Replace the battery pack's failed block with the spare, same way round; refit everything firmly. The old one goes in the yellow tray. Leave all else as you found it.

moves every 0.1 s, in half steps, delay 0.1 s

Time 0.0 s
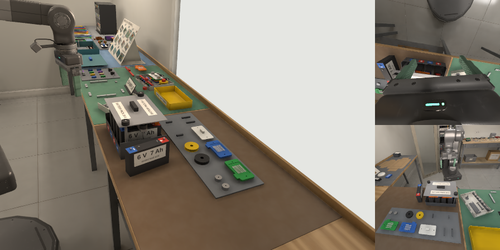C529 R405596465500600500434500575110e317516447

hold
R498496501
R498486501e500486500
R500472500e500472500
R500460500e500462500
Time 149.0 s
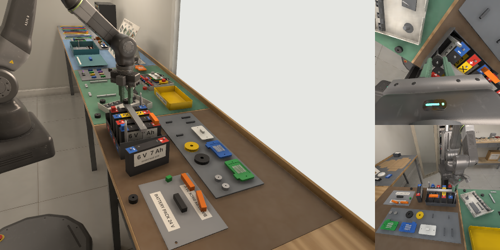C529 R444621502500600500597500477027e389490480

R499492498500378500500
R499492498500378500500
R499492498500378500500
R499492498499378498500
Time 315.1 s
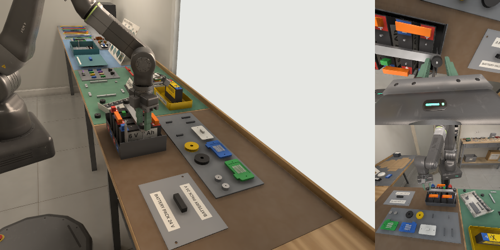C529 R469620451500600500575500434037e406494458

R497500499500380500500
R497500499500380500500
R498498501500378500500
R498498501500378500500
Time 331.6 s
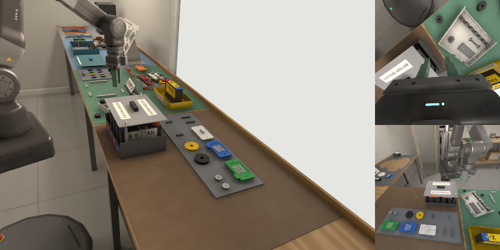C529 R431606514500600499494501600038e374484477

R445500580500410500500
R445502580503410501500
R444506583501410502500
R442516583500410500500
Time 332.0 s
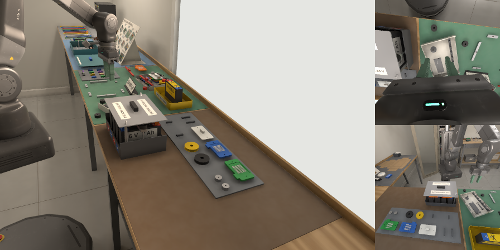C529 R419606532500600500433501574038e370485484

R443532581500410500500
R446552578501410502500
R455576566501412502500
R466600548503416501500
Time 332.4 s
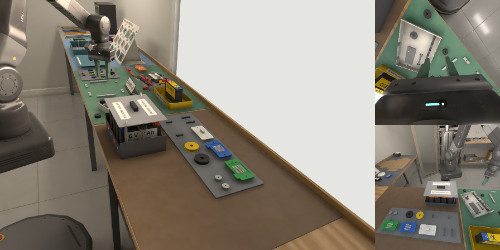C529 R407613550500600499401501516038e368490496

R480606528503434501500
R491596510502462499500
R497566499502484499500
R501528496
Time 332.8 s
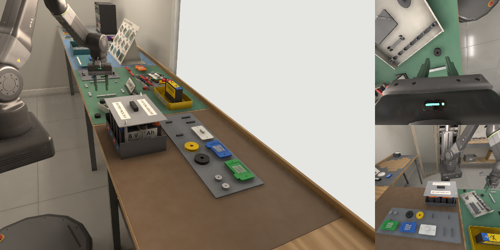C529 R402634557500600499405500469038e370501513

R501504496
hold
hold
hold
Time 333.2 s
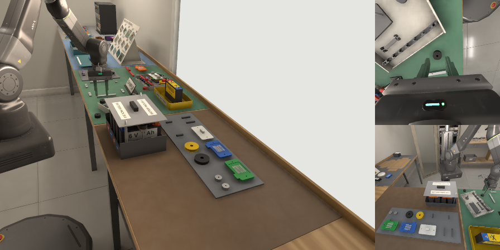C529 R402638557500600500405500467038e371503515

hold
R501498497
hold
R501498496
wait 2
R499524498
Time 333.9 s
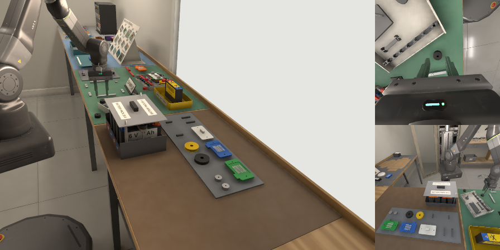C529 R402638557500600500405500468038e371503515

R499548498
R499550496
R499532496
R499514496500500500500
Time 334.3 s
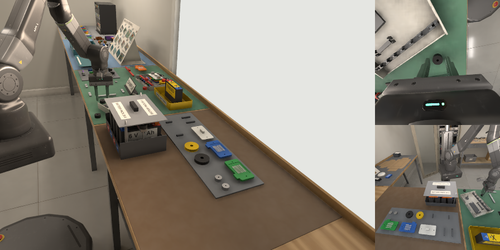C529 R402646557500600500405500468038e373507520

hold
hold
R501498497500500500462
hold
hold
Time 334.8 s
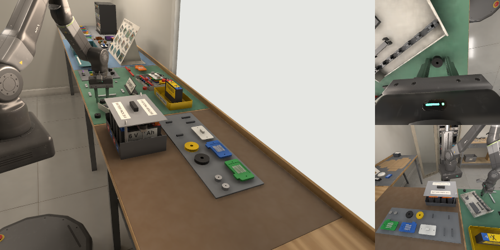C529 R402648557500600500405500467038e374509522

hold
hold
hold
R499498498
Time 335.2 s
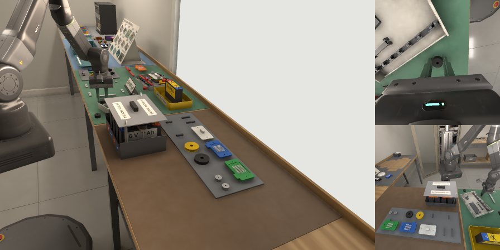C529 R403648557500600500405500468026e374509522

R499492498
R499482498
R499466498
R499456498
R499468498
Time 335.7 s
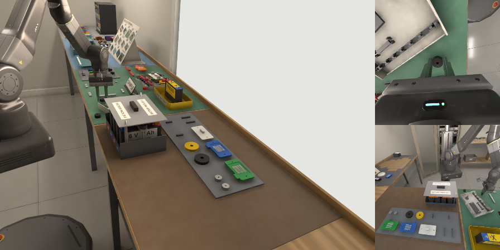C529 R402644557500600500405500468026e373506519

hold
hold
hold
R499464496500498500500
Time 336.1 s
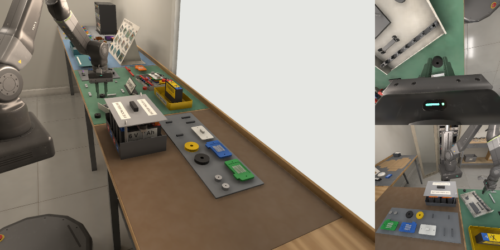C529 R402641557500600500405500467026e372504517

R501428496500494500500
R509398489502476499500
R521386480500458500500
R539388465500444500500
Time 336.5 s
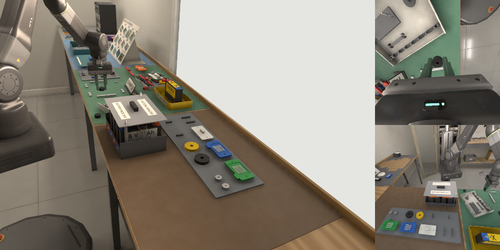C529 R403628556500600500408500460026e370497508

R558402448500436500500
R574424432498430501500
R584444425498426501500
R591464420499424498500
